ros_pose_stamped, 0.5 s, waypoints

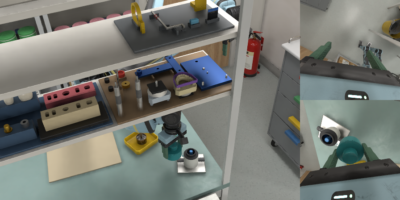R 611 -252 122, -1 0 -100, -4 -100 0, 71. L 377 466 165, 0 0 -100, 0 -100 0, 110. Base. Camera 1254 -899 1161, -58 50 -64, 69 72 -7
right_pose: {position: {x: 0.6108, y: -0.2519, z: 0.1220}, orientation: {x: -1.000, y: 0.022, z: 0.007, w: 0.002}}
right_gripper: {position: 0.0713}
left_pose: {position: {x: 0.3768, y: 0.4663, z: 0.1648}, orientation: {x: -1.000, y: 0.000, z: 0.000, w: 0.001}}
left_gripper: {position: 0.1100}
base: {forward: 0.0000, left: 0.0000, turn_left: 0.000}

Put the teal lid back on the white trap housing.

right_pose: {position: {x: 0.6505, y: -0.1872, z: 0.1370}, orientation: {x: -0.997, y: -0.071, z: 0.005, w: 0.002}}
right_gripper: {position: 0.0614}
left_pose: {position: {x: 0.3767, y: 0.4664, z: 0.1645}, orientation: {x: -1.000, y: 0.000, z: 0.000, w: 0.000}}
